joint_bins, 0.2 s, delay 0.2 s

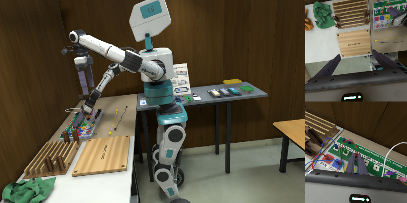R joints 81 6 -110 72 41 -45 76, 649 53 852, 66 24 -72, 34 -94 0, 11. L joints 137 62 -108 92 -67 113 -149, 409 379 1189, 0 0 -100, 0 -100 0, 128. Torso joints 383. Base. Camera 100 1493 1481, -1 -94 -34, -99 5 -10

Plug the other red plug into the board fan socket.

125 125 128 122 131 128 125 13 128 127 128 127 128 128 128 255 128 128 128 128
